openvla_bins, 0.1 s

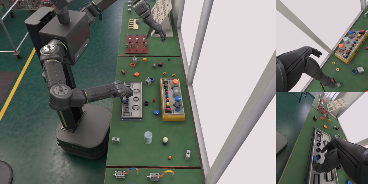R -77 38 1384, -1 68 73, 43 -66 62, 27, tips 13 11 105, 13 65 105, 5 36 63, -8 34 56, -18 33 50. L 103 -315 1373, -1 68 74, -96 -21 19, 81, tips 13 11 103, 20 -89 104, 5 -90 105, -8 -34 55, -18 -32 51. Base. Camera 1090, 1 -68 -74

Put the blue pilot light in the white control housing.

127 129 129 128 113 112 78 128 128 128 128 127 128 128 128 128 128 128 128 128 128 128 128 128 128 128 128 128 255 128 128 128 128 128 128 128 128 128 128 128 128 128 128 128 128 128 128
